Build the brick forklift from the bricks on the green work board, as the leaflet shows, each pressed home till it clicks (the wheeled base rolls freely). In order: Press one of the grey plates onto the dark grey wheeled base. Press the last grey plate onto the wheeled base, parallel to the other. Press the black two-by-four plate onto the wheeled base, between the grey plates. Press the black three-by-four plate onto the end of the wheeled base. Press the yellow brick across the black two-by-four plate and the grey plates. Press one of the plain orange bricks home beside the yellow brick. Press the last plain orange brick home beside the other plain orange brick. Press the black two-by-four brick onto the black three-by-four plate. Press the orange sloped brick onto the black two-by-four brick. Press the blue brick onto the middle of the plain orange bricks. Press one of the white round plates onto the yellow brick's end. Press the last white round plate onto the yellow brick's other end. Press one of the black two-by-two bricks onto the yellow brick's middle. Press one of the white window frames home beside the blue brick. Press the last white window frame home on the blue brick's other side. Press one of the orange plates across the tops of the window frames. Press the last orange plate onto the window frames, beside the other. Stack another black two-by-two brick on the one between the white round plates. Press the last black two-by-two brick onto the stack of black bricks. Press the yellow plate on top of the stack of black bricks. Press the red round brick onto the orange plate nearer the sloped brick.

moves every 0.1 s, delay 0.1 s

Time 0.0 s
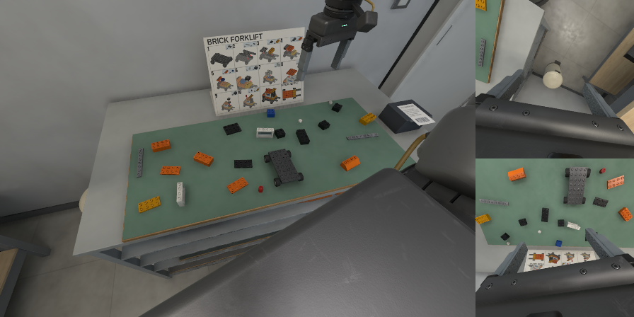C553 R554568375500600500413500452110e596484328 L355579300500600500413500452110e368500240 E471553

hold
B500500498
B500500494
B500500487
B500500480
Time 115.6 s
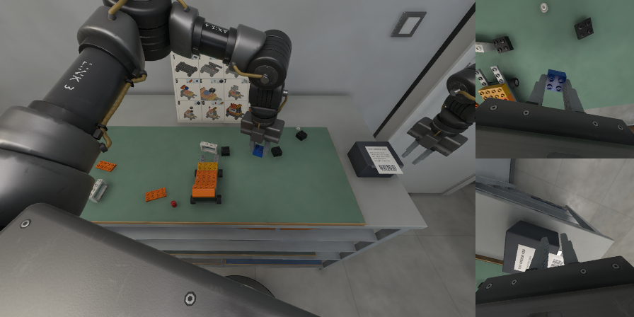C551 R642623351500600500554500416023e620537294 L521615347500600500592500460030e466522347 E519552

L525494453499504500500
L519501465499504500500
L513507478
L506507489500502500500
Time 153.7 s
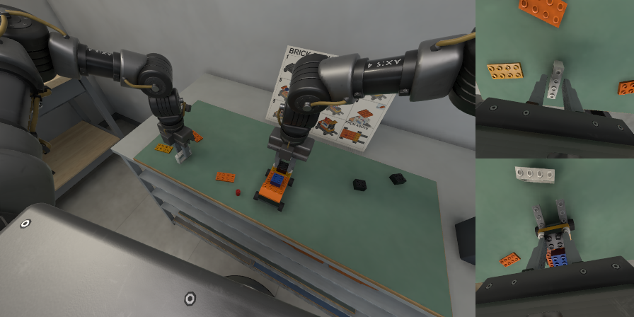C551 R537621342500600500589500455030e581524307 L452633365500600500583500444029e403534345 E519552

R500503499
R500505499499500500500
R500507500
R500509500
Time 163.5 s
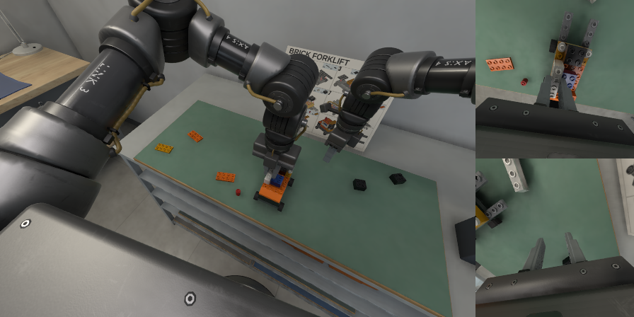C551 R577622353500600500569500572038e601525302 L526619333500600500589500454014e472525347 E519552

hold
hold
L500504500
L500501500
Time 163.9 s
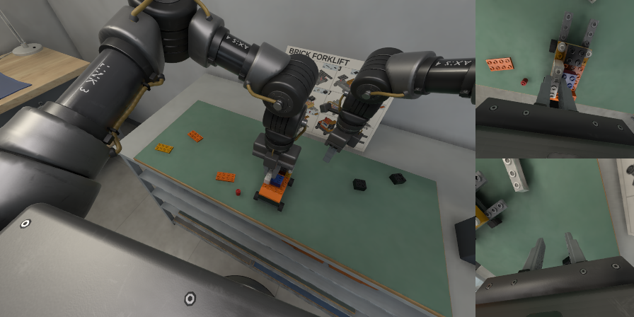C551 R577622353500600500569500572038e601525302 L526618333500600500589500454014e472525347 E519552

L500500500
L500500499500500500510
L499500499500500500508
hold
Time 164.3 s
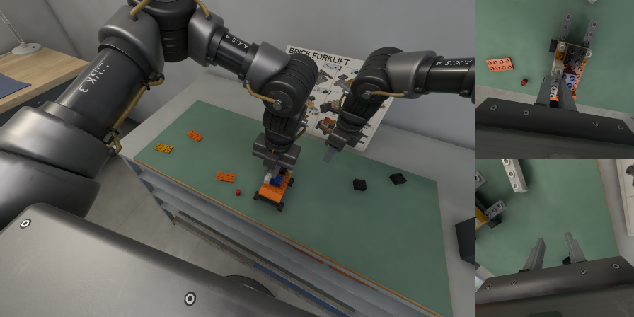C551 R577622353499600500569500572038e601525302 L526618333500600500589500454019e472525346 E519552

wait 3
R500500500
hold
hold
R494499503500500500491 L500492500
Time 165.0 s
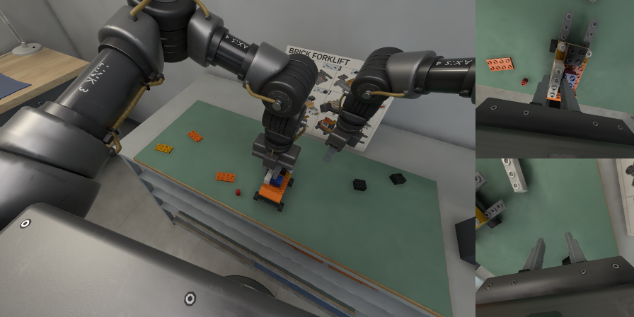C551 R577622353499600500569500572038e601525302 L526618333500600500589500454022e472525347 E519552

R486498506 L497483502500501500540
R474497511 L488475511500503500540
R465496515 L476476521500504500540e469481503
R457495519 L464487532500504500540e460488506
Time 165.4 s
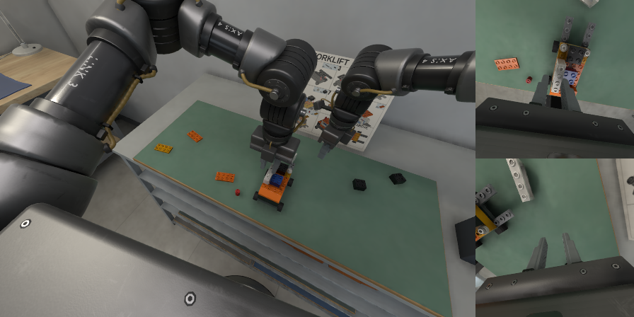C551 R569621357499600500569500572029e593526305 L521611336500600500587500451038e465519347 E519552

R452496522 L456500538500504500540e454498509
R454500521 L453509540499505500500e453504509
R459504518 L453512541500505500500
R472508512 L454512541500504500500
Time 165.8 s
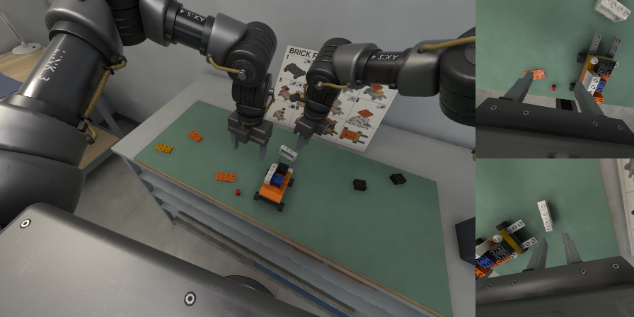C551 R552621364500600500569500572029e576529309 L505612351500600500584500446078e448519349 E519552

R483509507 L455511540500504500500
R493507503500500500500 L455511540500504500500
L455511540501505500500
L454512541501504500500e471507499
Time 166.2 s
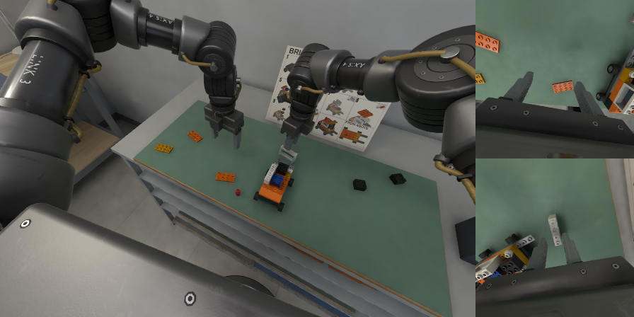C551 R548623367500600500569500572029e570533311 L487617367500600499581499441078e433523351 E519552

L454511540501504501500e474505498
L454511540500504500500e478506498
L455512540500505500500e477513499
L457515538501504500500e482519501
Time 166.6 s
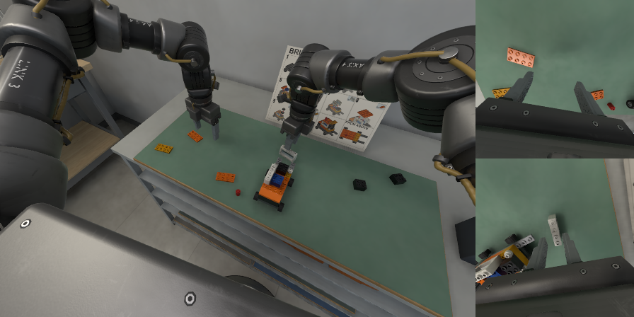C551 R548623367500600500569500572029e570532311 L469621382500600499577499436078e423526350 E519552

L462517533501504500500e488519502
L473518523501504501500e494516502
L484516515e497515502
L494511506501502500500e499512502
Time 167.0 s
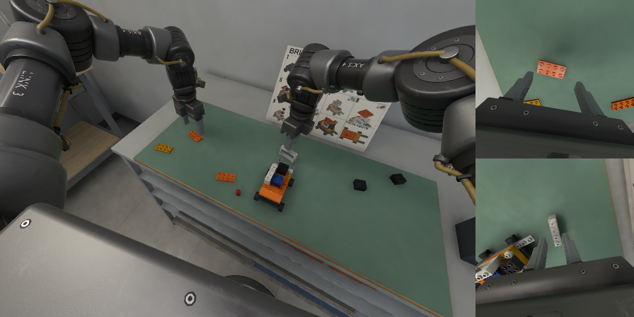C551 R548623366500600500569500572029e570532311 L458629392500600500574500433078e420533350 E519552

L498504502500501500500
hold
hold
hold
R500500500
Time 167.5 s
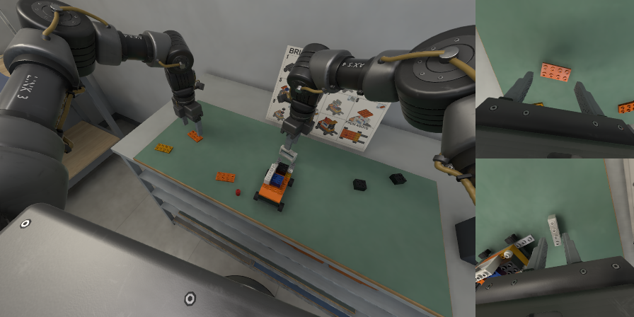C551 R548623367500600500569500572029e570532311 L457629393500600500573500432078e420534351 E519552

hold
L501500499
hold
hold
L501499500
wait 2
R500509500
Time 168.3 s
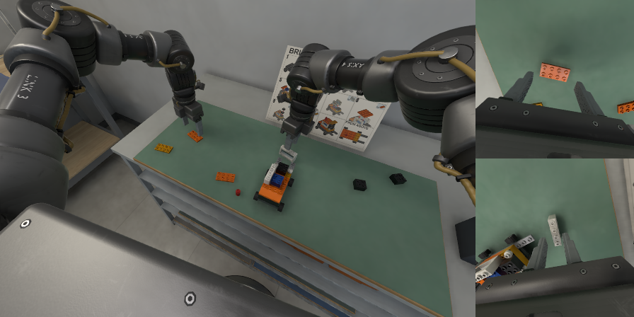C551 R548623367500600500569500572029e570532311 L458629393500600500573500432078e420534351 E519552

R500519500e500519503
R500526500
R501524500
R501515500
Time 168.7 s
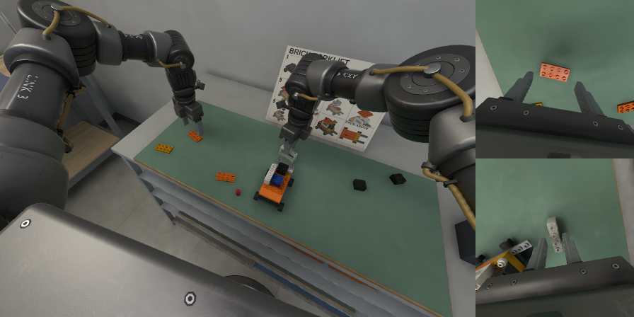C551 R548631367500600500569500572029e570540312 L458629392500600500573500432078e420534351 E519552

hold
hold
hold
hold
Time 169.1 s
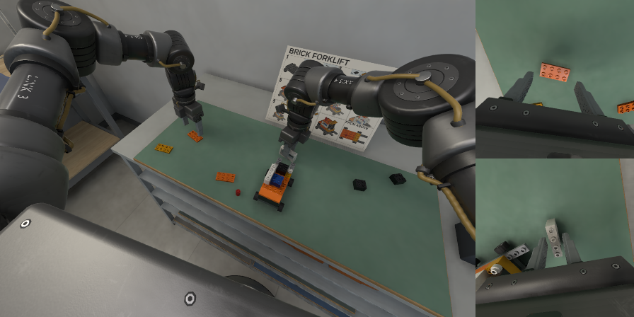C551 R548633367500600500569500572029e570541312 L458629393500600500573500432078e420534351 E519552

R500500500500500500471
R500500500
hold
R500500500
hold
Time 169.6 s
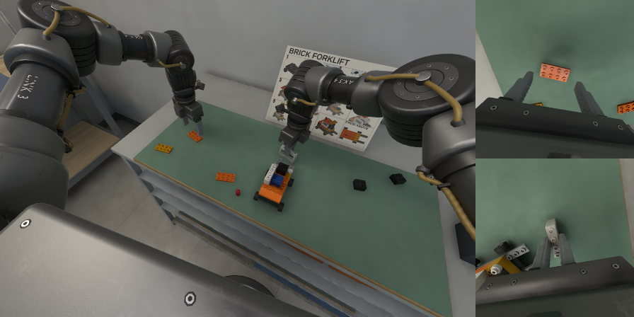C551 R548633367500600500569500572014e569541312 L458629393500600500573500432078e420534351 E519552

hold
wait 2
R500491499
R500482498
R499473495500503500500
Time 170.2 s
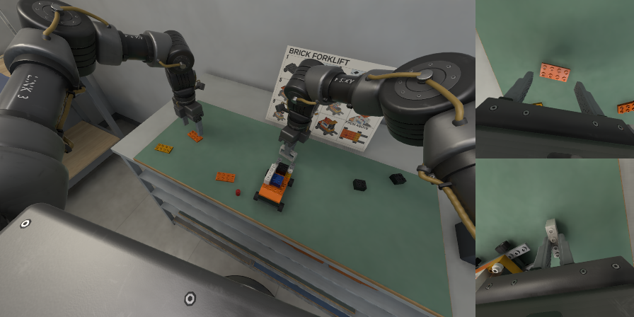C551 R548629366500600500569500572014e570538311 L458629392500600500573500432078e420534351 E519552

R497471489500507500500
R496471486500513500500
R496474484499518500500
R496477483499521500500
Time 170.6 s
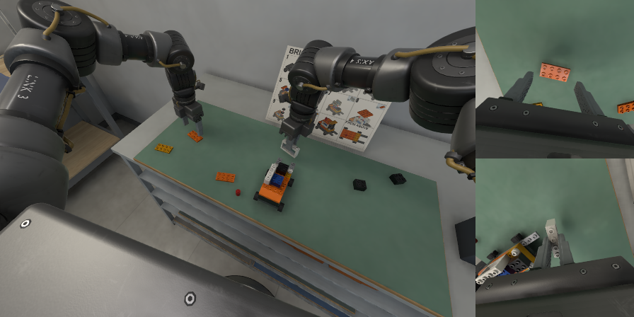C551 R546620362500600500579500561014e575531310 L458629393500600500573500432078e420534351 E519552

R495478482500522500500
R495479480500522500500e514481493
R495480479500521500500e511480493
R494480478499521500500e509481493
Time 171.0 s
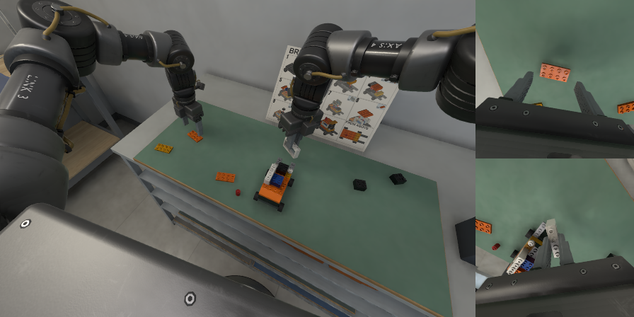C551 R544610354500600501594500533014e580524308 L458629393500600500573500432078e420534351 E519552

R494481478499521500500e509481492
R494483478499521500500e508479491
R494483477500521500500e507478491
R493484476500522500500e508483492
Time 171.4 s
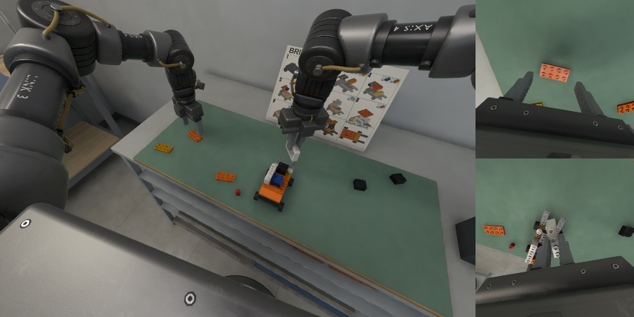C551 R542604345500600500600500506014e584516304 L458629392500600500573500432078e420534351 E519552

R493486475500522500500e509489493
R493491474499522500500e509492494
R493495473499521500500e506489494 L500500500
R493502473499521500500e505494496
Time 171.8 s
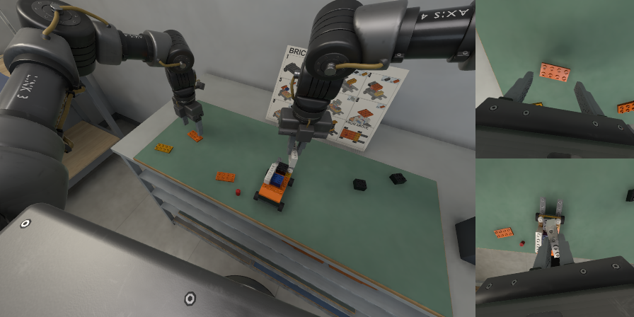C551 R539601335500600500597500477014e587512302 L458629393500600500573500432078e420534351 E519552

R493508475500521500500e506502499
R494514480500519501500e506511503
R496516486500515500500
R499512493499509500500
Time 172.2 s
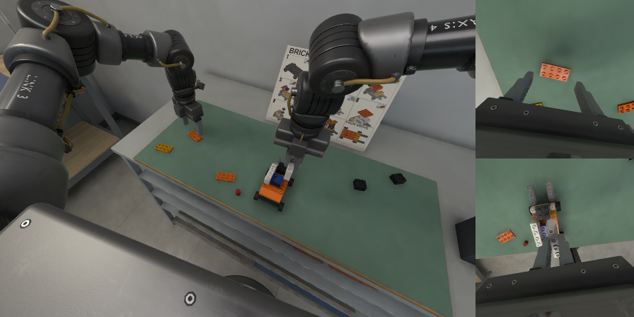C551 R537605329500600500590500457014e589514302 L458629393500600500573500432078e420534351 E519552

hold
hold
hold
R500502499 L500505500
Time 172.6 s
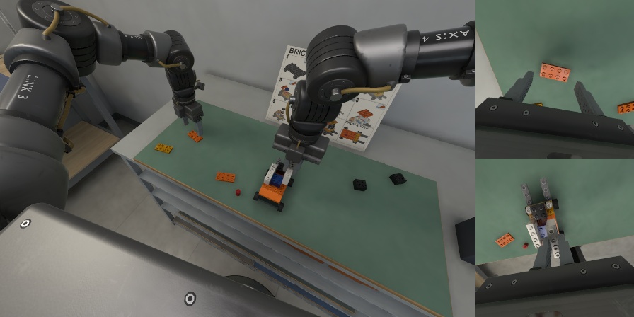C551 R537606328500600499589500454014e589515303 L458629393500600500573500432078e420534351 E519552

R500505499 L500511500
R500511499 L500518500
R500516500 L501521500
R500518500 L501520500500501500500
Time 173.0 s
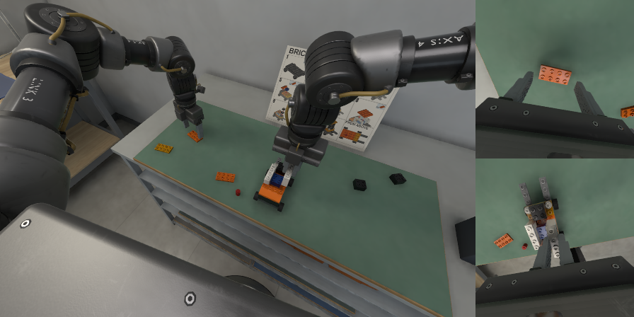C551 R537610328500600499589500454014e589518304 L458635393500600500573500432078e421538352 E519552

R500517500501500500500 L500516500
R500515499 L500509500
R500513499
R499508499
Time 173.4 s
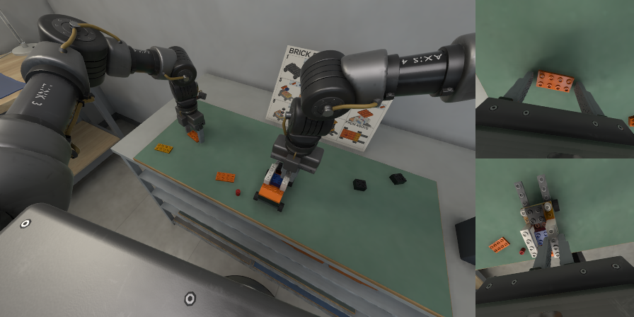C551 R537616328500600500589500454014e589522305 L458639393500600500573500431078e422541352 E519552

R498504499
R498503499
R499504499
hold
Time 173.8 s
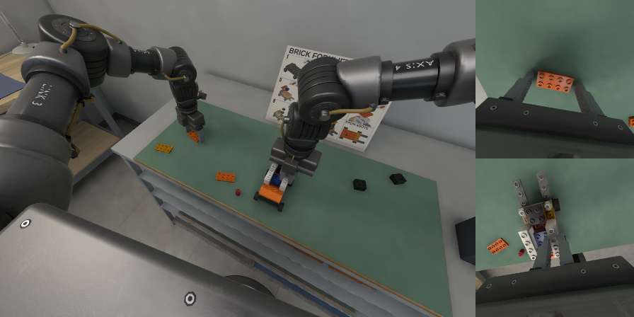C551 R537618327500600500589500454014e588523306 L458639393500600500573500431078e422541352 E519552

hold
hold
R500503500
R500505500
R500507500
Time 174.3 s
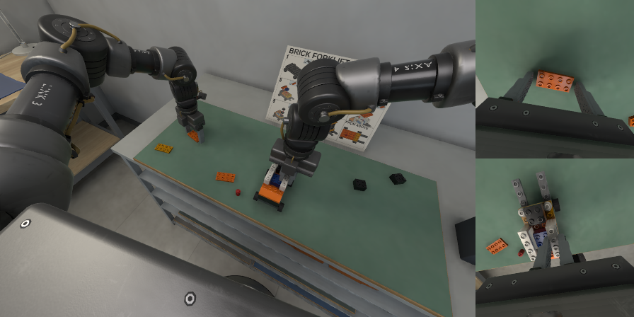C551 R537618328500600500589500454014e588524306 L458639393500600500573500431078e422541352 E519552

R500509500499500500500
hold
hold
hold
